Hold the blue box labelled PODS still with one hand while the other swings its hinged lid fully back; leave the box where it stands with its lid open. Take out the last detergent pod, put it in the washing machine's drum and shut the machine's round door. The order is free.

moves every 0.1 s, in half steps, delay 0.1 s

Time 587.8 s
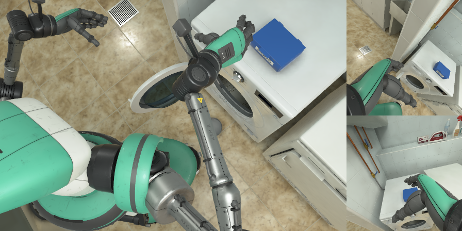C575 R510652336485566573596493526096t515488623i521606624m504606625r487607622l472604602e511626211 L417682360578558476500463407096t515512623i521394624m504394625r487393622l472396602e324704319

hold
E495490
E482464
E465431
E451403
E445392
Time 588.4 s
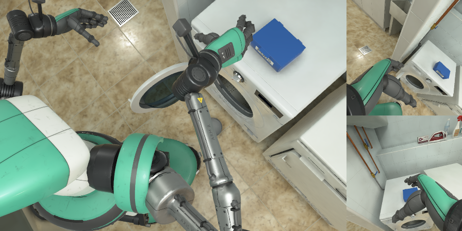C575 R510652336485566573596493526096t515488623i521606624m504606625r487607622l472604602e511626211 L417682360578558476500462407096t515512623i521394624m504394625r487393622l472396602e324704319

E451402
E466432
hold
hold
hold
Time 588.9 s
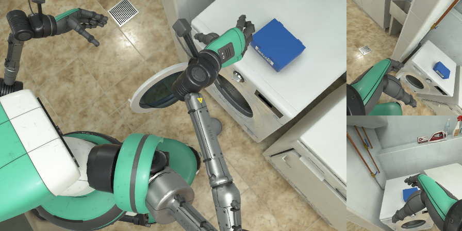C575 R510652336485566573596493526096t515488623i521606624m504606625r487607622l472604602e511626211 L416682360578558476500462407096t515512623i521394624m504394625r487393622l472396602e324704319

hold
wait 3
Lt511493502i500495498m500498500
Lt543468499i502485493m500490498r500495498l499499499
Lt559437483i504470481m500476494r498486495l496494496
Lt545415463i505471479m500462483r496472485l492487489
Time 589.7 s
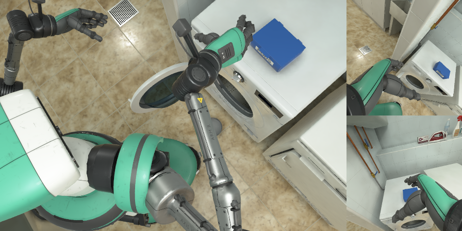C575 R510652336485566573596493526096t515488623i521606624m504606625r487607622l472604602e511626211 L417682360578558476500462407094t543495625i522385620m504387624r487390621l472396602e324704319

Lt501413453i504476478m500465480r496470480l491485487
Lt484444466m501483488l492487487
Lt480474485i501495493m501491491r498490490l495492492
Lt489493497r499495495
Rt500501501i500499501m500498500r500498500l500499501 Li500500499l499497496
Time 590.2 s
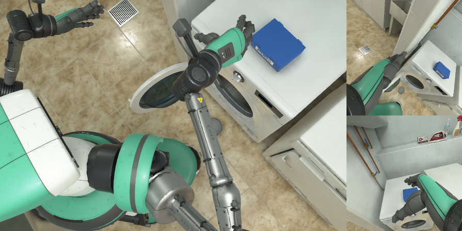C575 R510652336485566573596493526096t515488623i521606624m504606625r487607622l472604602e511626211 L416682360578558476500462407030t561399576i526359600m505349604r483357599l461380589e324704319

R511496506500496497500t500507501i500493501m500493500r500493500l500495503e515514504 L510506497504502501500t496498500i500500499l499498497
R525492516500490493500t500511501i500488501m500488500r500488500l500492504e533530510 L521512496510506500500i500500499l499498497
R546488529504484488500t500514501i500486501m500488500r500488500l501492504e536534515 L538522493517510500500i500496495
R561484538504478485500t500513500i500488500m500488500r500488500l501492504 L552528491523514502500t499499499
R574478545504474481500t500512500i500489500m500488500r500488500l500492503 L563536489529516502500t501500499
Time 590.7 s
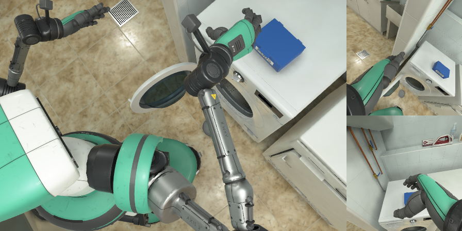C575 R516650340483566573593487534076t515501624i521591626m504594625r488594622l472596607e516631213 L422685359577560478495471404028t556397576i526361602m505346602r482355597l460377585e325705318

R580476550504472478500t500513500i500490500m500488500r500488500l500491502 L567540487532518501500t501500499
R583474552505470476500t500513500i500489500m500488500r500488500l500488501 L568542486532520501500t500500499i501497496
R585474553507470478500t500511500i500488500m500488500r500488500l500487500 L570540487534520501500
R583478552507470478500t500509500i500489500m500488500r500489500l500489500 L570542487534518501500
R580484550506472475500t500507500i500494500m500495500r500495500l500495500 L570544487533518502500
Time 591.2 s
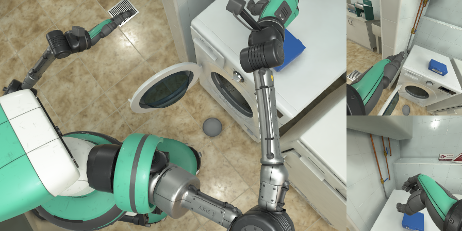C575 R536644353477568570577469556040t515519624i521574626m504575625r488575622l472578609e525638221 L439696356572568483478499402028t555396574i526360601m505346602r482355597l460377585e331711317

R574494545508474473500t500502500i500496500m500496500r500496500l500495500 L570542487532518501500
R566508542507476470500t500503500m500498500l500496500 L570542487533518500500
R552526534510480467500t500504499i500496499m500497499 L568542486533518500500
R539544524511484466500t500501500i500499500m500499500l500499500 L568544486533518502500
R522566514512490464500 L568542486533518502500
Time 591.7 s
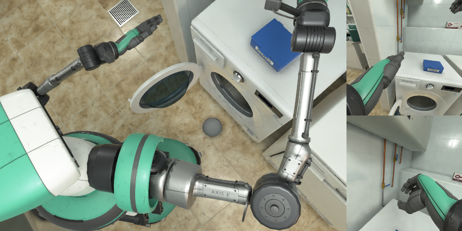C575 R554647364479569569553448567027t515526624i521567625m504568625r488569622l472571609e534654235 L457708353568572492462526411028t556396574i527360601m505346602r482355597l460377585e339716316

R508584503512494464500t500499500i500502500 L566540485533518500500e533506502
R498576493510498473500i500501500e488468473 L551532488526514499500e526504502
R496552489506502485500 L534522495517510500500
R496534489504504491500e472414497 L522514497512506501500
R486530495504502491500e466400515 L518512496510506500500
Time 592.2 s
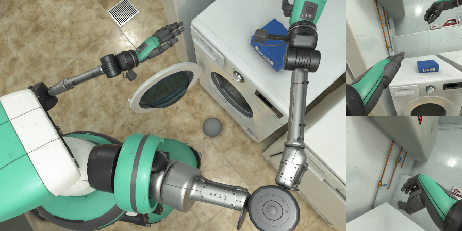C575 R556663364494566575537432563028t515525624i521569625m504568625r488569622l472571609e532650231 L471716351567574500451544425028t556396574i527360601m505346602r482355597l460377585e346718316

R481532498504500491500e469414524 L518512496510506500500
R487532498504502491500 L520514497510506500500
R488544493506502489500 L529518494513508500500
R481572486509504482500 L547528490522512501500
R473598480512508477500 L562538487529516502500
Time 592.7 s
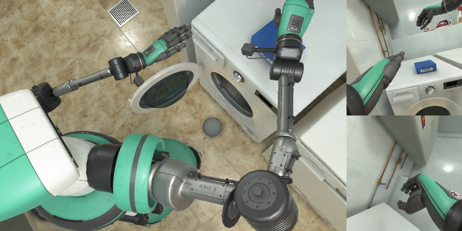C575 R552673363501563578531426560028t515525624i521569626m504568625r488569622l472571609e526632235 L477720350567574504446552433028t556396574i527359601m505346602r482355597l460377585e350718316

R468606479512510474500 L570542487533518502500
R468604479512510474500 L570544487533518502500
R472594481512508477500 L570542487534520501500
R475580484510506480500 L565542486532518501500
R478560489506504485500 L558538489529516502500
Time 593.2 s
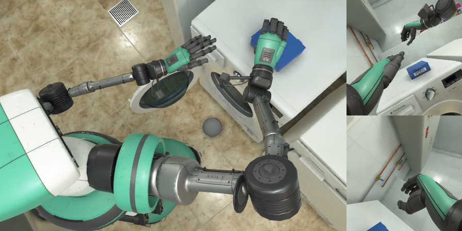C575 R546699358521552583518415549028t515525624i521568626m504568625r488569622l472571609e531639242 L495732347567573514436566461028t556396574i527359601m505346602r482355597l460377585e363718316

R486540492504502491500 L550532490524514501500e547490497
R492518497 L538524493520510500500e537488500
L524514495513508500500e524494498
L510506497e512498497
hold
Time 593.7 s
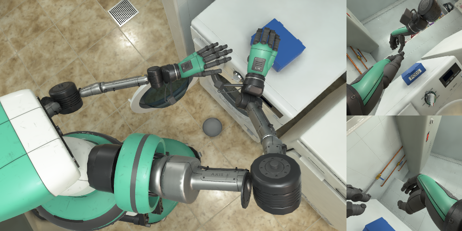C575 R544706356525548584514413546028t515525624i521568626m504568625r488569622l472571609e534648243 L505738345568571520432571480028t556396574i527359601m505346602r482355597l460377585e374715315

hold
hold
R500502500 L500502500
R500512500e500512500 L500510500e501516498
R500526500e501528498 L500524500e501534498
R500540500e500542500 L500540500e500550500
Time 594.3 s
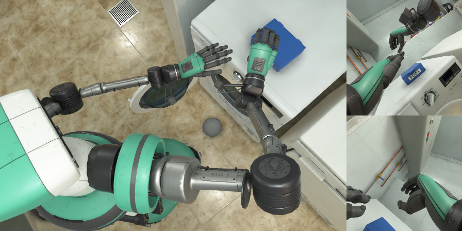C575 R544707356525548584514413546028t515525624i521568626m504568625r488569622l472571609e534649243 L505739345568571520432571480028t556396574i527359601m505346602r482355597l460377585e374716314

R500548503e502546501 L500548503e501558498
R500554503498500499500e502550504 L500554503e501562496
R500550500e501544506 L500548500e500558500
R500542500500500500500e498538506 L501542498e499556502
R500544500e500538507 L500544500e499556502
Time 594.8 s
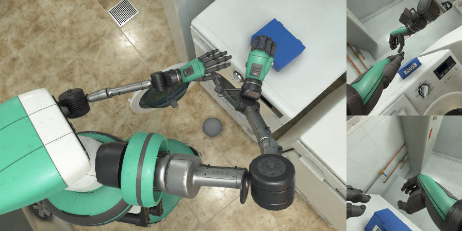C575 R544720357525549583514413547028t515525624i521568626m504568625r488569622l472571609e535661244 L506752345568571520432571480028t556396574i527359601m505346602r482355597l460377585e374731314

R500542500e498536509 L498542499e498556503
R500540500e497532508 L500540500e498556503
R500538500e497532508 L500538500e499556504
R500542500e498536509 L500542500e500558503
R500542500e498536509 L500542500498500499500e499558502
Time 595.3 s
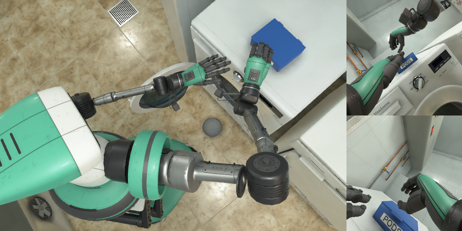C575 R544731357525549583514413547028t515525624i521568626m504568625r488569622l472571609e534670246 L506764345568571520432570480028t556396574i527359600m505346602r482355597l460377585e374745314

R500540500e496534509 L499542502e499560502
R498538499e496532509 L500538500500500500500e499560502
R498536499e494530508 L498534499e499560502
R500526500e492524504 L500526500e500560503
R500512497503500500500e491516498 Le502546501
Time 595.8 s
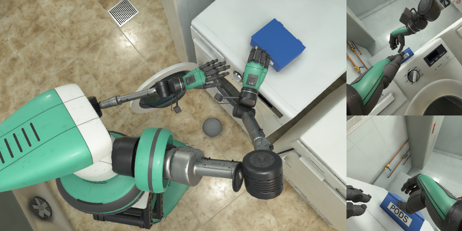C575 R544742357525549583514413547028t515525624i521568626m504568625r488569622l472571609e533679248 L506774345568571519432571479028t556396574i527359600m505346602r482355597l460377585e374761315

R498500499e495508496 L500500500503500500500
hold
hold
R501502498
hold
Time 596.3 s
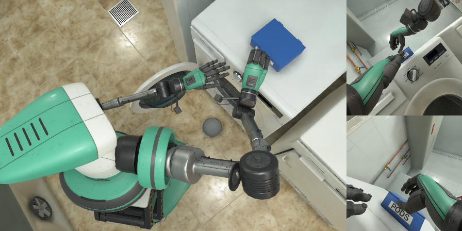C575 R544743356525548584514412546028t515525624i521568626m504568625r488569622l472571609e532681248 L505775345568571521432571480028t556396574i527359600m505346602r482355597l460377585e374767315

R505504504500498500500
R512510507500494500500
R523516513500488500500
R532522517500482500500
R538522519497482500500
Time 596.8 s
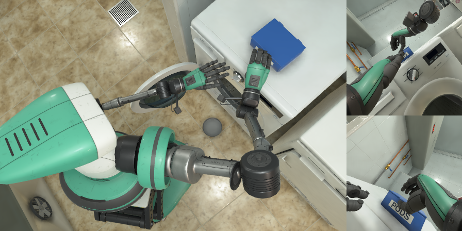C575 R546745358521548585512412546028t515525624i521568626m504568625r488569622l472571609e533683249 L505775345568571520432571480029t556396574i527359600m505346602r482355597l460377585e374767315

R537518521497486500500
R533510520500492500500
R527504518
R519502512
R508500506
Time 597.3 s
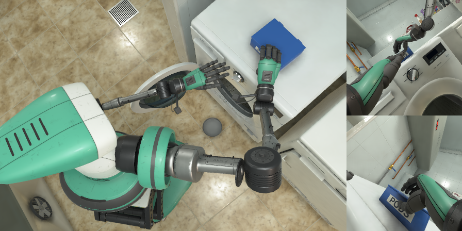C575 R555748363512548587507413548028t515525624i521568626m504568625r488569622l472571609e535689251 L505776345568571520432571480029t556396574i527359600m505346602r482355597l460377585e374767315

hold
R500498500
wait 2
Rt500501500i500497500m500498500r500497500l500498500
Rt500504500i500494500m500495500r500495500l500495500
Rm500495500r500495500l500495500
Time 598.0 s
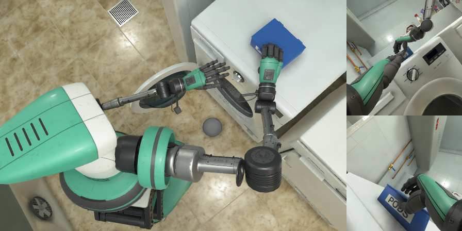C575 R556748364513548587507412548027t515525624i521567626m504567625r488567622l472570609e536690252 L505776345568571520432571480029t556396574i527359600m505346602r482355597l460377585e374767315

Rt500504500i500494500m500495500r500495500l500495500
Rt500504500i500494500m500495500r500495500l500495500
Ri500494500m500495500r500495500l500495500
Rt499504500i500498500m500495500r500495500l500495500
Rt499504500m500494499r500494500l500494500
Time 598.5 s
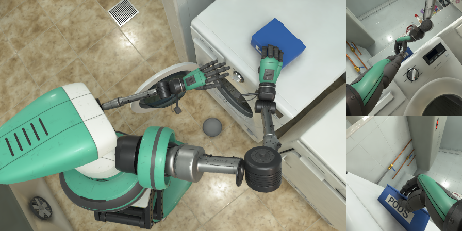C575 R556748364513548587507412548014t516531624i521559626m504560626r488559622l472562609e536690251 L505776345568571520432571480029t556396574i527359600m505346602r482355597l460377585e374767315

Rt499504500i500500499m500500499r500494500l500494500
Rt500505500r500497500l501494500 Li500500499
Rt499505500r500500499
Rt499506500
Rt499506499l500499500 Li500496495
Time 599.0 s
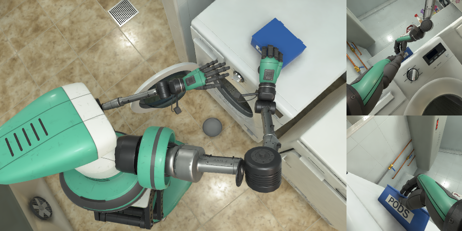C575 R556748364513548587507412548009t516535625i521559625m504560625r487557622l473554609e536690251 L505776345568571520432571480028t556396574i526361602m505346602r482355597l460377585e374767315

Rt499507499
Rt500507497i500497499m500498499l500503500
Rt502520492i499490497m500494498r501496498
Rt504532483i499483493m501490496r501494498
Rt504535480i499481492m501489495r501493497
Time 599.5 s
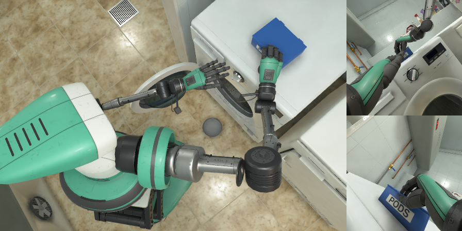C575 R556748364513548587507412548004t516540624i521558625m504560625r487557622l473556609e536690252 L505776345568571520432571480028t556396574i526360601m505346602r482355597l460377585e374767315

Rm501488495
Rt503534481
hold
hold
R484502498
R466500494
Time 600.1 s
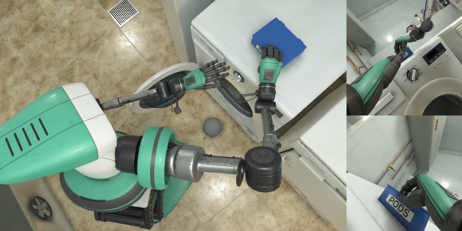C575 R556748364513547587507412547002t517541623i522557625m505560625r487557622l473556609e536691252 L505776345568571520432571480028t556396574i526359601m505346602r482355597l460377585e374767315

R450500490
R441500488
R437500487
R437500487t502533482m500488494r501495498
R439500488
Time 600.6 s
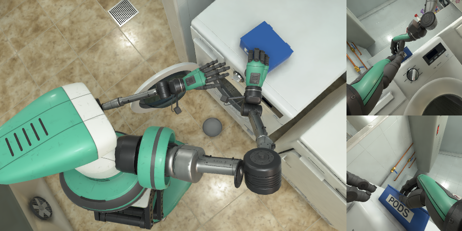C575 R542748361514547587507412547002t517541623i522557625m505560625r487557621l473556609e535688250 L505776345568571520432571480028t556396574i526359601m505346602r482355597l460377585e374767315

R441500488
R450500490
R462500491
R478500496
hold
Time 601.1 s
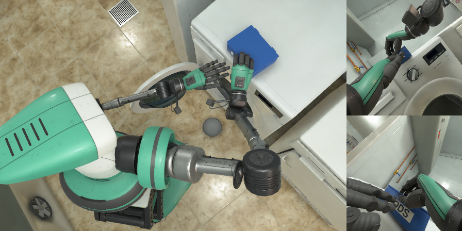C575 R529748358513547587507412547002t517541624i522557625m504560625r488557621l473556609e534686250 L505776345568571520432571480028t556396574i526359601m505346602r482355597l460377585e374767315

hold
hold
L516502509500504500500e510478523
L530504520500508500500e522456544
L535504527500508500500e530444550
R500500500498500503500t501533482 L532506524499508502500
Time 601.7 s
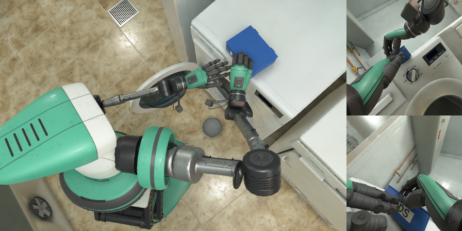C575 R529748358513547587507412547002t517541624i522557625m504560625r488557621l473556609e534686250 L509776347568571519432571482028t556396574i526359601m505346602r482355597l460377585e376762319

R500494500495500506500 L525502519
R502488501491500511500 L517502513500502500500
R500480500489500514500 L512504507
R500478500487500517500 L508506506
R499476502487498517500 L508506506m499501501
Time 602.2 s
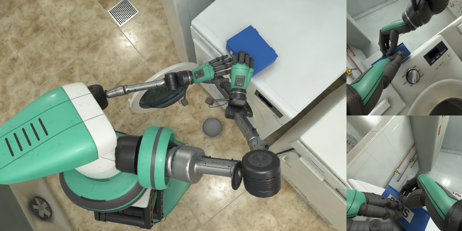C575 R529746358511551585512414550002t517541624i522557625m504560625r488557621l473556609e533682248 L515777352569571516431571484029t556396574i526359600m505346601r482355597l460377585e383754325

R497474500487498517500 L510510507
R497472500487498517500 L510512507m498503504
R497474500487500517500 L510514507m497504505r498505506
R496478499490500513500i498485493 L507512508
Lm496506507r496507509
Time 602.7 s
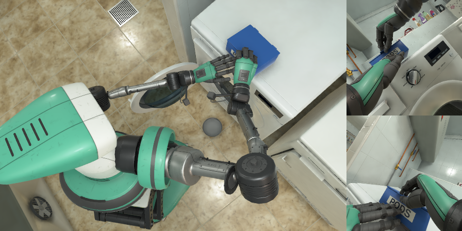C575 R530741359503561579523422558002t513540624i522554624m504560625r488559622l473556609e529675246 L517777353571568517433573486031t556396574i526359600m507342596r485349590l460377585e385754324

R495490496t507535481i498488494 L498512503m495507508r496510512
R497492498 L494512501m495507509r495511513
L491508498m495508509r494510511
R498494499 L492502497m495508509r494510510
Rt509535481 Lm496506506r494509509
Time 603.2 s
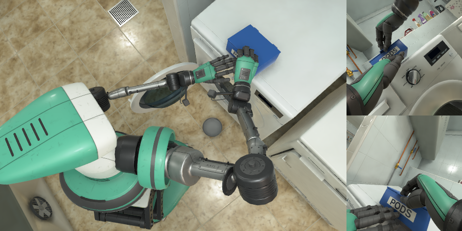C575 R530740359502562579525424559002t512540624i520554624m504559625r488559622l473556609e528674245 L516778352571568517433573487029t556396574i526359600m504346601r484353595l460377585e384755323

Lm498505505r496508508
Lr497508508
Lm499503503r497507507
L499508502m499502502r497506506
R492500497501498498500 L492508497m500501501r497505505
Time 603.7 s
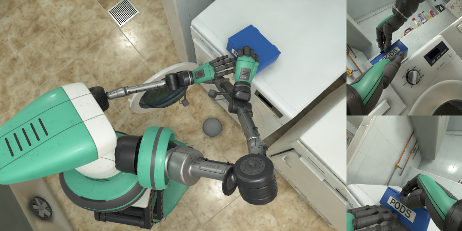C575 R531740359501562579525424560002t513540624i519554624m504559624r488558622l473556609e528674245 L515777352571569517433573486027t556396574i526359600m503350605r482358600l460377585e383755324

R492508497505498494500t509535481 L484506491m500501500r498504504
R492518494508500486500 L483502487m500500499r499503503
R494526495511500483500 L487496485m501497497
R495532496512500481500 L492496491m502497497r502496496
R497534498510500480500 Lm502497498r503494494
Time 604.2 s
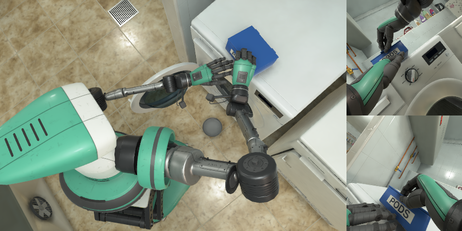C575 R529743359506556583518418554001t515540624i519555624m504558624r488555621l473556609e531678247 L512778349569570516431571485027t556396574i526359600m503350604r479361604l460377585e380757323

R498528499508500483500
R500520500506500489500 L500500500m500499499
R500512500
hold
hold
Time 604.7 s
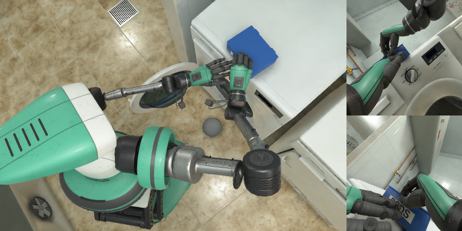C575 R529748358513547587507412547002t515540624i519555624m504558624r488556621l473556609e534686250 L512778349569571516431571484028t556396574i526359600m504347602r482355598l460377585e379757324

hold
Rt504519492i500493497m500495498r500498499
Rt500501500i500499500m500499500r500499500
Rt500499500i500501500m500501500r500501500l500501500
Rt500499500i500502500m500502500r500502500l500502500
Rt500499499i500502500m500503500r500503500l500503500
Rt500498499i500503500m500503500r500503500l500504500
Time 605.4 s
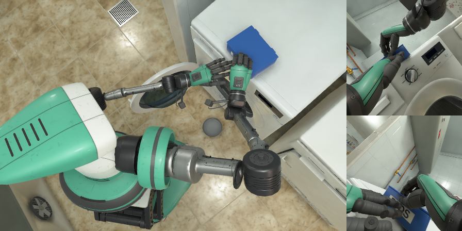C575 R529748358513548587507412548006t515538624i520557624m504559624r488557621l473557609e534686250 L512778349569571516431571484029t556396574i526359600m504346602r482355598l460377585e379757324

Rr500503500
Ri500502500m500501500
Rt500496500m500499500r500502500l500503500
R502498501i500500501l500504500
R503498502i500499501
